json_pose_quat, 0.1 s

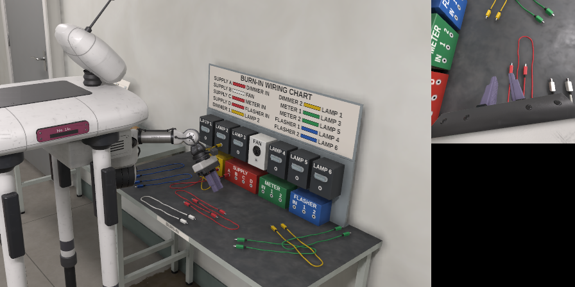R 679 1 92, 17 -56 -81, -95 -30 1, 25. Camera -460 -1277 922, 62 70 -35, 76 -65 4
{"arm": {"position": [0.679, 0.001, 0.092], "rotation": [0.184, 0.769, -0.561, 0.243], "gripper": 0.025}}

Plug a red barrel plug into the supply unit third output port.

{"arm": {"position": [0.668, -0.018, 0.070], "rotation": [0.210, 0.702, -0.644, 0.221]}}
